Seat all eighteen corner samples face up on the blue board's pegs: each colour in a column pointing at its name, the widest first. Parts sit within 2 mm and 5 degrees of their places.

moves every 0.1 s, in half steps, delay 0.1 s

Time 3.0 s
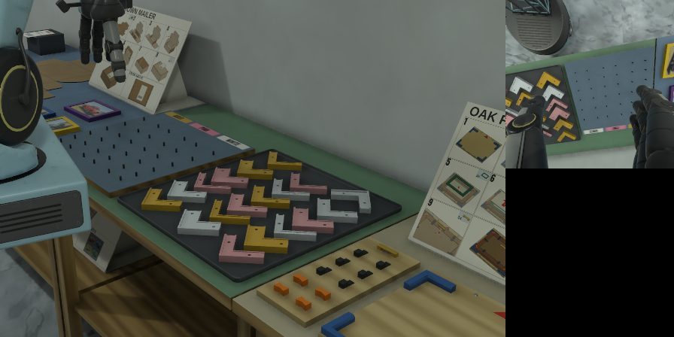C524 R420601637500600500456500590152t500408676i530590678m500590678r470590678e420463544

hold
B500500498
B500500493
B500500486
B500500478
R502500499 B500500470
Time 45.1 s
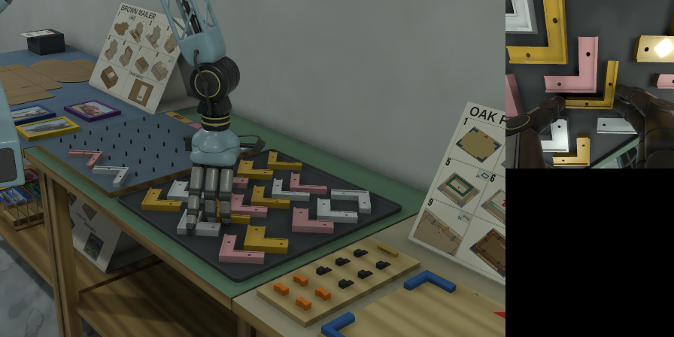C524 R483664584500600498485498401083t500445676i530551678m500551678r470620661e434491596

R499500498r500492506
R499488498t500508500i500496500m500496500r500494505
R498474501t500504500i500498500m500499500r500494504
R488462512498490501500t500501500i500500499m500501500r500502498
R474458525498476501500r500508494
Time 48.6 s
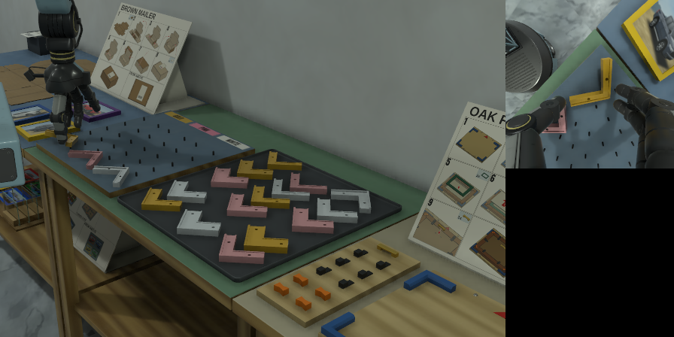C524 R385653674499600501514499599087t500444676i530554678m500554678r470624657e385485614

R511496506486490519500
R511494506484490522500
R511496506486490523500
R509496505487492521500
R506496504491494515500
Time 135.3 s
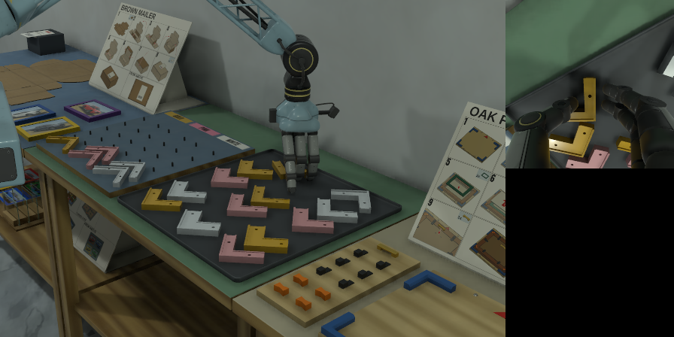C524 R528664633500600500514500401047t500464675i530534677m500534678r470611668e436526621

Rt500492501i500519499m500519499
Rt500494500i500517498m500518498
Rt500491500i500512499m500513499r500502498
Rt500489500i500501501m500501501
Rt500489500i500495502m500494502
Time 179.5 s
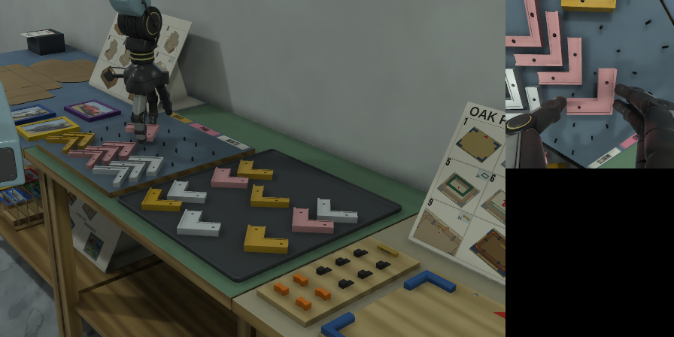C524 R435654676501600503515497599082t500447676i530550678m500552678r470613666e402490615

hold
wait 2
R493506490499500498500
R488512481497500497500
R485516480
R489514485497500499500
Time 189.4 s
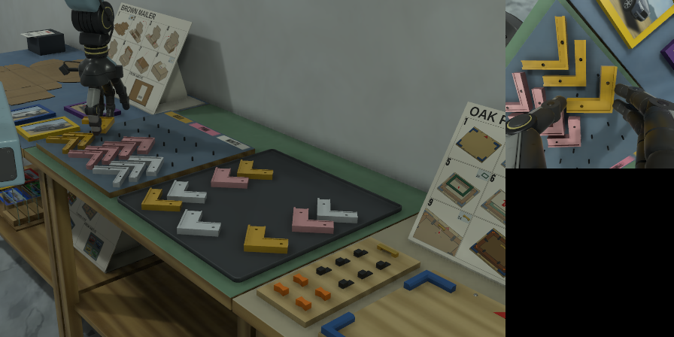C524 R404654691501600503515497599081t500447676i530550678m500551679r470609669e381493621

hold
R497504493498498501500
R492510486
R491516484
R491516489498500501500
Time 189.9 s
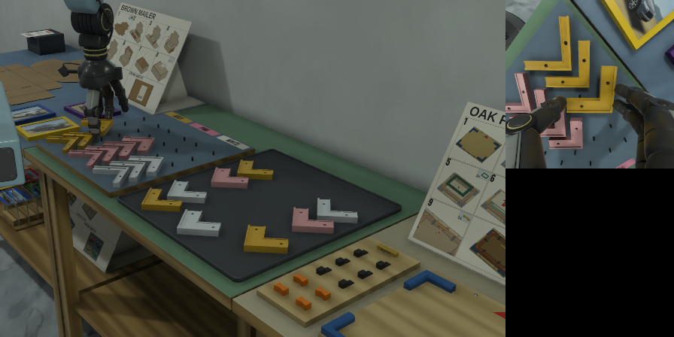C524 R403655689501600503514497599081t500447676i530550678m500551679r470609669e382493622

R495514493
R499512498
R500512500
R500512500
R500512500
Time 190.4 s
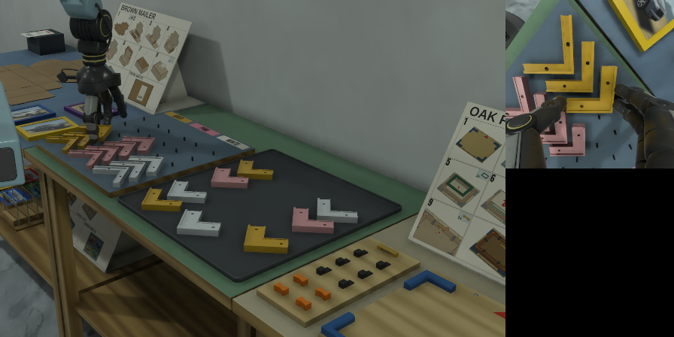C524 R402659688500600502514498599081t500447676i530550678m500551679r470609669e382495623

R500510500
R500508500
hold
hold
hold
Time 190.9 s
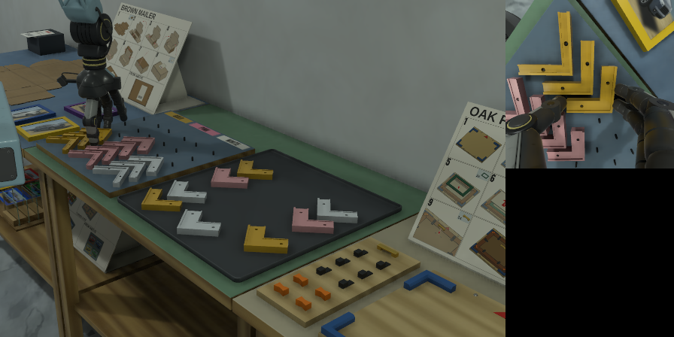C524 R402661688500600502514498599081t500447676i530550678m500551679r470609669e382497624

R501500497
hold
R501500497
hold
R501500497
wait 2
Rt500502500i500498500m500498500
R501502497t500499500i500499500m500499500
Ri500501500m500501500
hold
R502498499t500498500i500501500m500501500
R502494499t500497500i500501500m500501500
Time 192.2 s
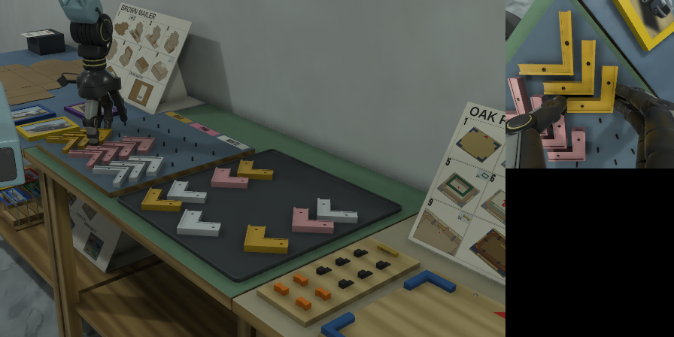C524 R402661688500600502514498599083t500447676i530552679m500553679r470609669e382497624

R500484500t500496500i500503500m500502500
R501472497500502500500t500497500i500502500
R506464489500510500500m500501500r500504497e483474481
R513464475500524500500r500510493e482470477
R521470454500546500500r500511492e483468475
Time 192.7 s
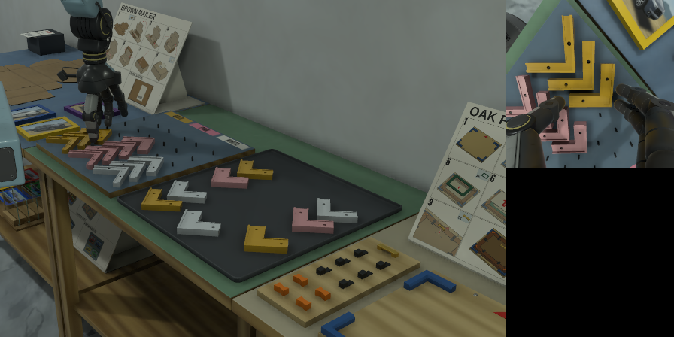C524 R403656687500600502517498599088t500443676i530554679m500555679r470610668e381493622

R534476433499568498500r500509493e486466473
R547488412497588499500r500507495e487470475
R552496399498602501500e488474477
R557500390498610501500
R559500385497614499500r500501499
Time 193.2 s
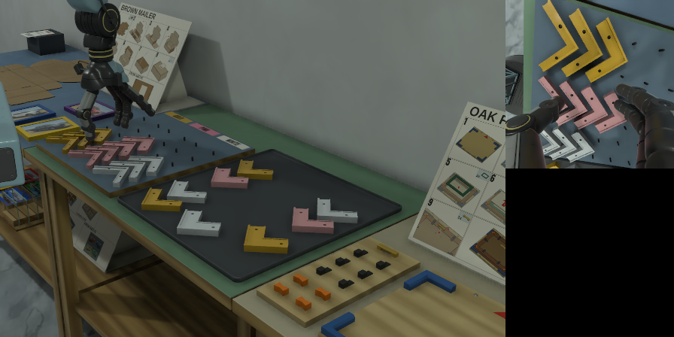C524 R412652669501600501572498569089t500443676i530554679m500555679r470624658e378485615

R559500385497614499500
R560502387497614499500
R562506386497614499500
R561510384497614499500e517500499
R561510384499614498500e522504501
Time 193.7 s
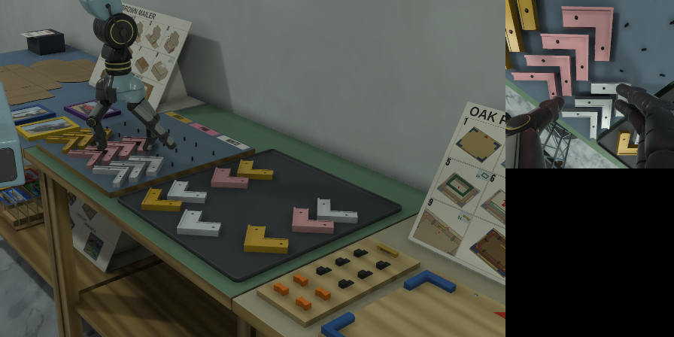C524 R427652640501600499597499475089t500443676i530554679m500555679r470625657e380481611

R559510385499614498500e529506503
R558512388497612499500
R558512392497608499500
R552512403497594499500
R543508418499580498500
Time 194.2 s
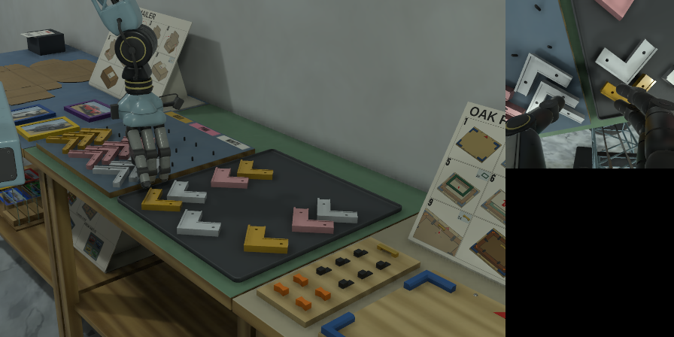C524 R441655612500600498531498405089t500443676i530554679m500555679r470625657e389483611

R529506442497558499500
R519504463497538499500
R510504483
R503502492499504498500e498506505
hold
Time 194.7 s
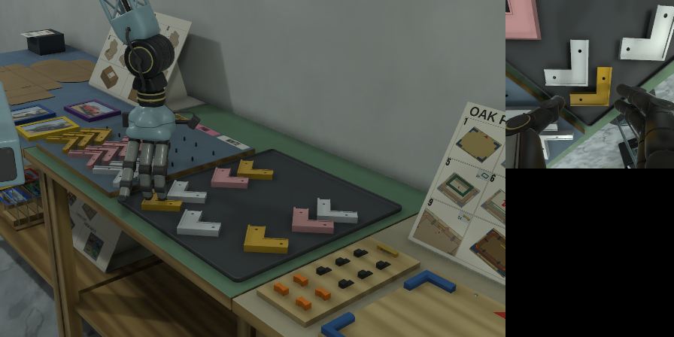C524 R448656598499600497485497401089t500443676i530554679m500555679r470625657e396485611

R498500501500500500500
hold
hold
R500498500
hold
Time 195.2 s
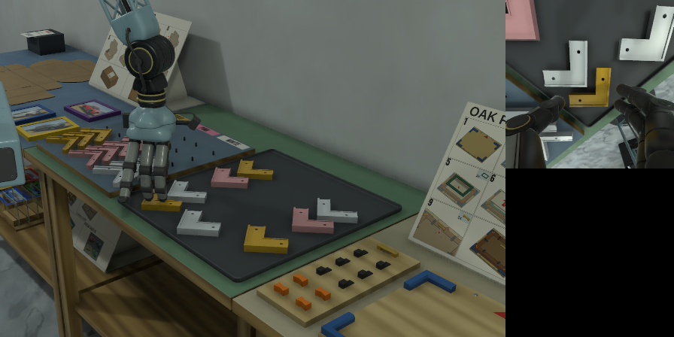C524 R448657598499600497485497401089t500443676i530554679m500555679r470625657e396485612

hold
hold
hold
R498500501
hold
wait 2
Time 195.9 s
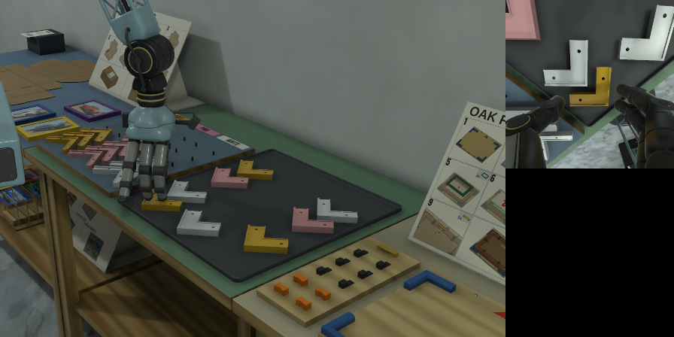C524 R448656598500600497485497401089t500443676i530554679m500555679r470625657e396485612

R500514500
R497526499
R497532499
R499526498
R499522498
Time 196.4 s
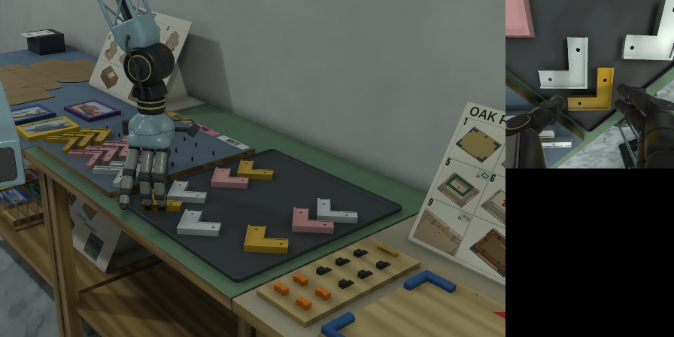C524 R448661598499600497485497401089t500443676i530554679m500555679r470625657e399488613

R500516500
R500510500
R500506500
hold
hold
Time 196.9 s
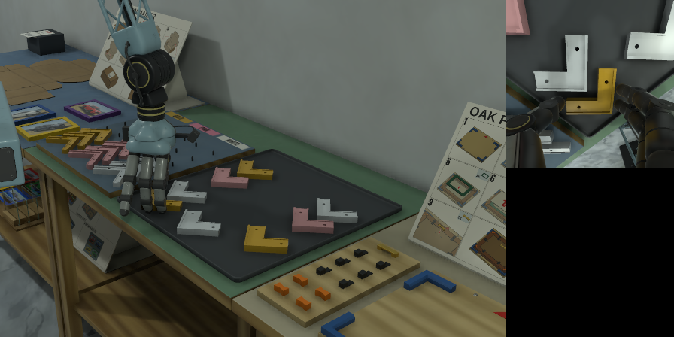C524 R448664598500600498485498401089t500443676i530554679m500555679r470625657e402489614

Rt500502500i500499499m500499499
Rt500504500i500496499m500496499
Rt500501500i500500499m500500499
Rt500506500i500497500m500497500r500497502
Rt500510500i500494500m500494500r500493506
Rt500513499i500492500m500492500r500493506
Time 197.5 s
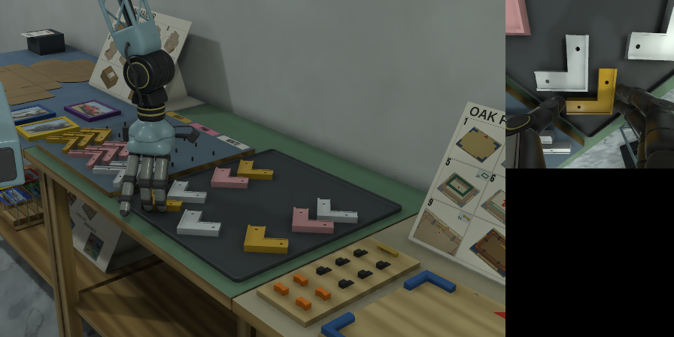C524 R448664599500600498485498401084t500445676i530551678m500552678r470623658e403489614

Rt500509500i500495500m500495500r500492506
Rr500492506
Rt500506500i500497500m500497500r500492506
Rt500505500i500498500m500498500r500492505
Rt500504500i500499500
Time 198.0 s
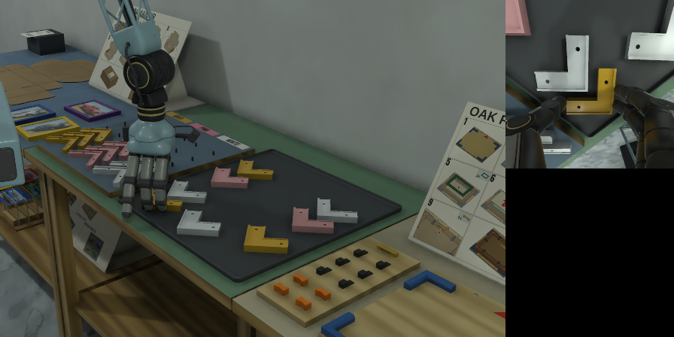C524 R448664599500600498485498401081t500446676i530550678m500551678r470611668e403489614

R498502496m500499500r500499500
R498498496t500503500i500499500r500505497
R499486498r500508495
R499474503498498501500m500498500r500507496
R497464512498488501500
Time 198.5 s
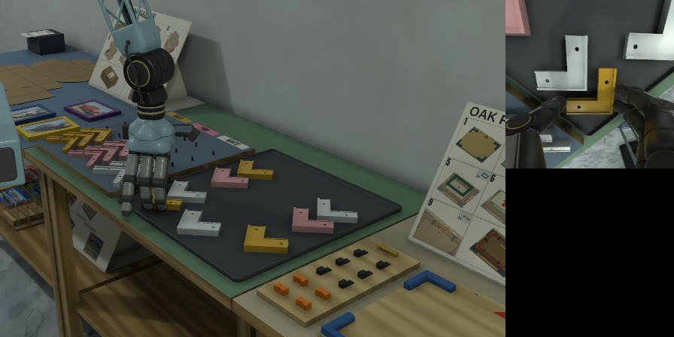C524 R448662598500600497485497401082t500446676i530550678m500552678r470613666e402489613

R490460526500474500500r500501499
R483462551499454498500t500504500i500498500r500501499
R474468577500434500500r500500499e436482497
R466476602500412500500r500499501e436492504
R461482617500398500500e447494503
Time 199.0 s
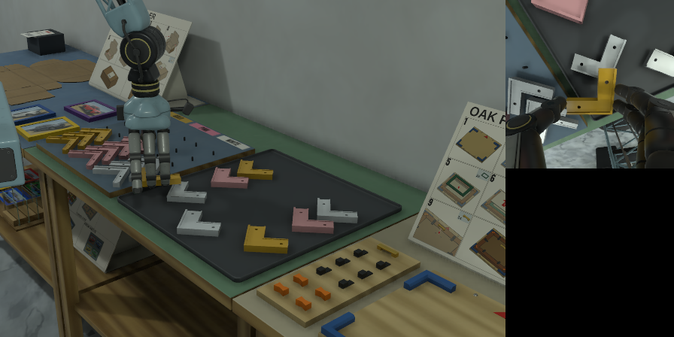C524 R444653610501600497522497403082t500447676i530550678m500552678r470615664e390483611

R459488627500390500500
R458494629500386500500
R457500632502386499500t500503500r500501499
R458500629502386499500
R458500629502386499500
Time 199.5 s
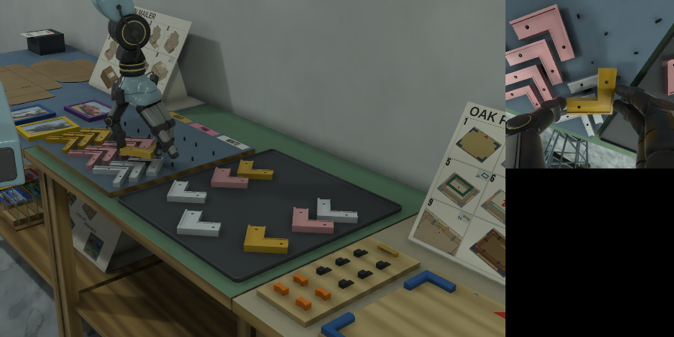C524 R434652643503600498594496465082t500447676i530550678m500552678r470615665e380483613

R459502631503386501500e506522519
R456504630503386501500e512526523
R458504629503386501500
R459504627503388501500
R464504623503394501500
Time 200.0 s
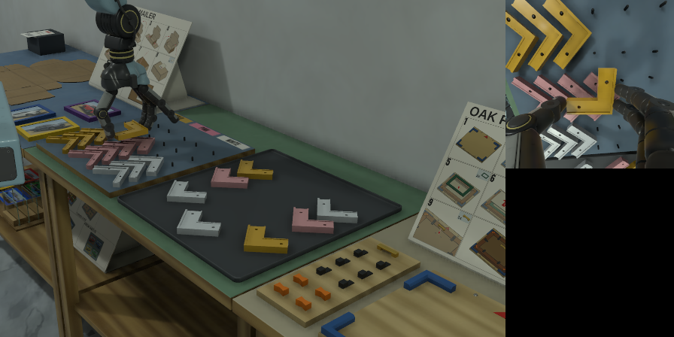C524 R423652676503600502579497562082t500447676i530550678m500552678r470616664e380489618

R466504608502406499500m500497500r500499501
R470504592502420499500
R478504566501442502500
R488500542501464502500
R497500519503484501500r500501499
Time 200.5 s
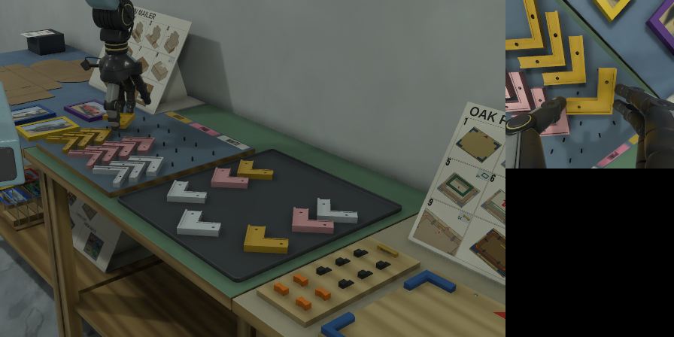C524 R415653700501600502519497598082t500447676i530550678m500552678r470615665e387498625

hold
hold
Rr500499500
hold
hold
R492506492
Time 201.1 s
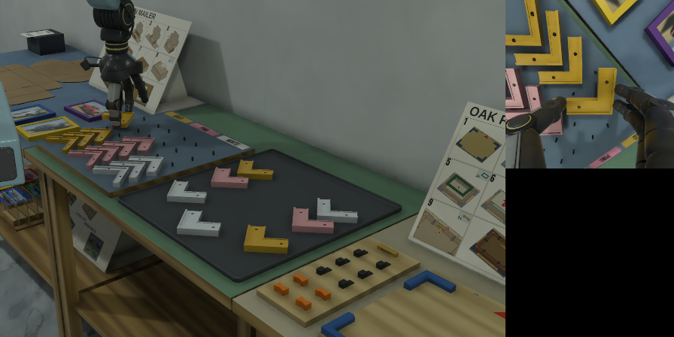C524 R415653701501600504515496599082t500447676i530550678m500552678r470614665e388499625

R487512484497500499500
R483516481
R487516484
R493516490
R498512496
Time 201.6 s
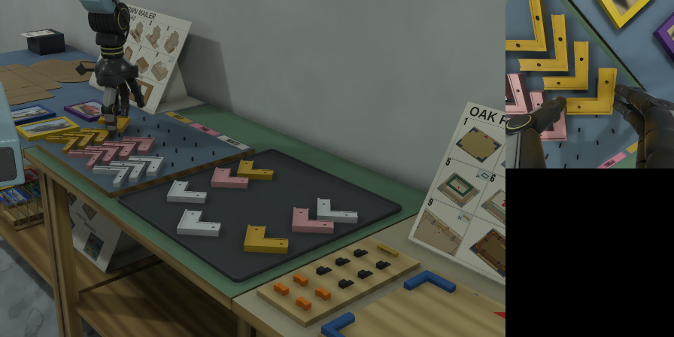C524 R412656698501600502515497599082t500447676i530550678m500552678r470614665e386499625

R500512500
R500514500
R499514498
R500510500
R502506499
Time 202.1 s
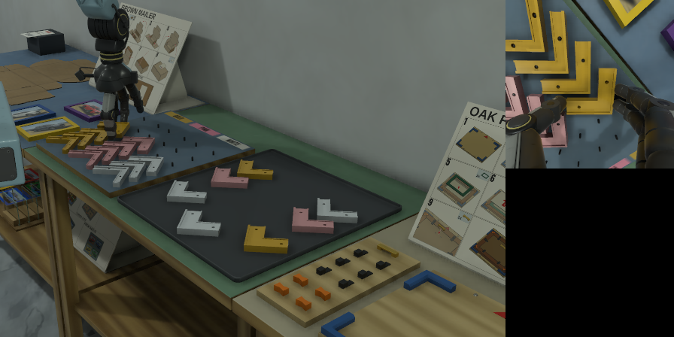C524 R412660698501600502515498599082t500447676i530550678m500552678r470614665e387501627

R502504499
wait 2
R500502500t500502500i500499500m500498500
Rt500501500m500499500
Rt500499500i500501500m500501500
hold
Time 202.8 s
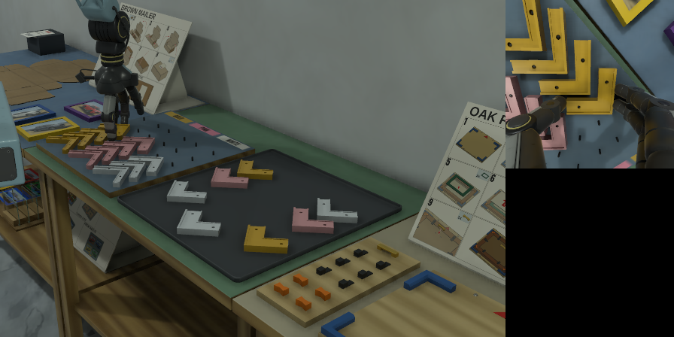C524 R412661698501600502515498599082t500446676i530551678m500552678r470614665e387502627

R499500498t500499500i500501500m500501500
R499496498t500498500i500501500m500501500
R499484498t500496500i500503500m500503500
R501470497500502500500
R512462488500508500500m500501500r500504497e490474482
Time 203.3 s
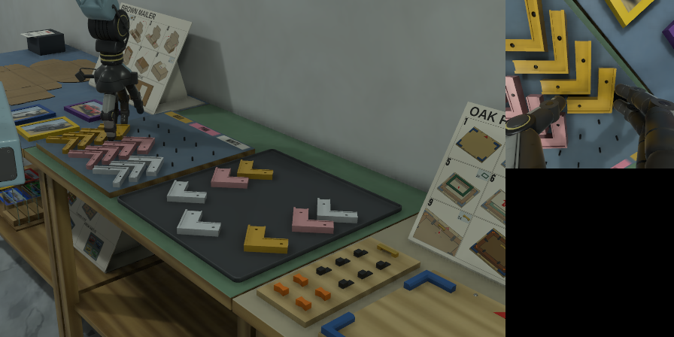C524 R412659697501600502515498599087t500444676i530553678m500554678r470614665e387501627

R526464474500518500500t500499500r500507495
R549470448500536500500i500501500r500507495
R570478426500554500500r500506496
R595488402498570501500
R606496388498580501500r500502498
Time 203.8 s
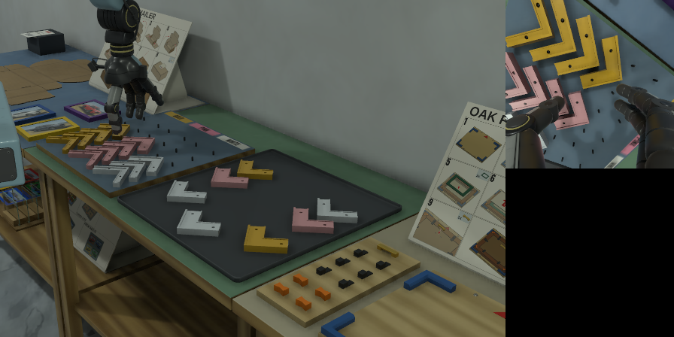C524 R423652686502600502544497590089t500443676i530555678m500555678r470624658e387493621

R616500380498588501500
R619500377499590498500r500503497
R620500374499590498500e537490480
R620498374499590498500e540496483
R622500373498592501500e550502485
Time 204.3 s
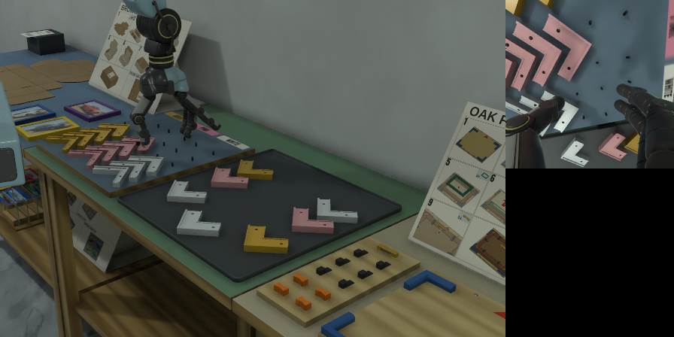C524 R452652655503600500594497533089t500443676i530555678m500555678r470622659e397488614

R622500375498590501500e555506487
R622502373497590499500
R621502376499590498500
R621504376499590498500
R622506373499590498500
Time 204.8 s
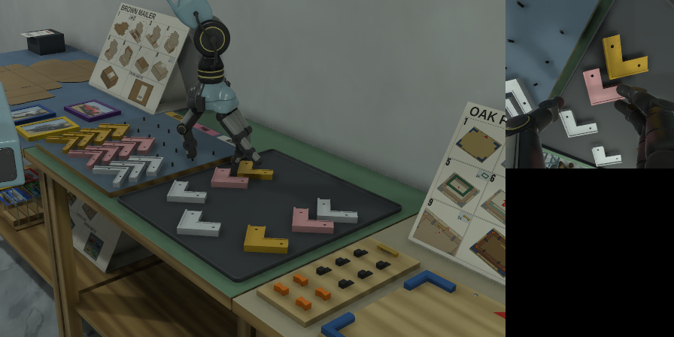C524 R483652623502600498589498455089t500443676i530555678m500555678r470622659e412490610

R620510374499590498500e572542495
R620510374499590498500e576550495
R619510377499588498500e579554492
R614510381499584498500e581556487
R600510394499576498500e574554485
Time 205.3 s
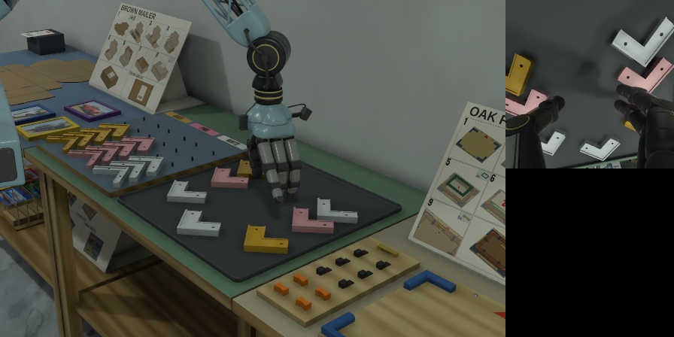C524 R513654591500600497530497405089t500443676i530555678m500555678r470622659e432500607

R586508411499564498500e565550485
R562506436499546498500e546536486
R541504458499528498500e528522490
R518502481501514497500e514512496
Re503504501
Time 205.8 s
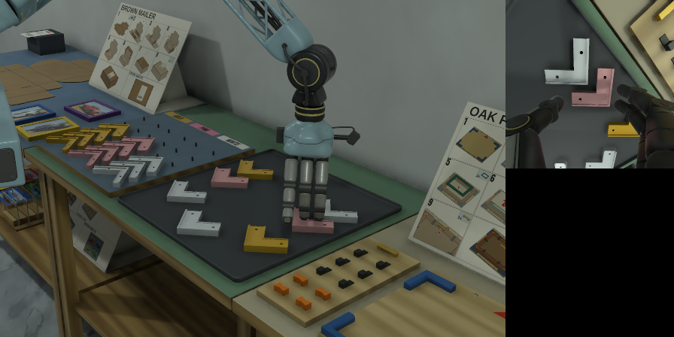C524 R530656574499600497486497401089t500443676i530555678m500555678r470622659e446511604

hold
hold
hold
R497514499
R496530495
